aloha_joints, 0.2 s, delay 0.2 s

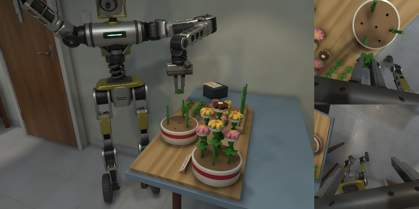R joints -25 141 52 80 -46 108 -148, 401 -268 552, 0 0 -100, 0 -100 0, 110. L joints 102 59 -109 111 -87 81 45, 412 260 219, -1 1 -100, -10 -99 0, 16. Torso joints 473. Base. Camera 1354 -16 572, -90 16 -40, 19 98 -4
[1.784, 1.025, -1.897, 1.935, -1.517, 1.406, 0.785, 0.15, -0.438, 2.461, 0.908, 1.402, -0.803, 1.880, -2.591, 1.00, 0.473, 0.000, 0.000, 0.000]

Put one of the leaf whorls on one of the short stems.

[1.795, 0.766, -1.818, 1.713, -1.423, 1.464, 0.817, 0.10, -0.438, 2.460, 0.908, 1.402, -0.802, 1.879, -2.591, 1.00, 0.473, 0.000, 0.000, 0.000]
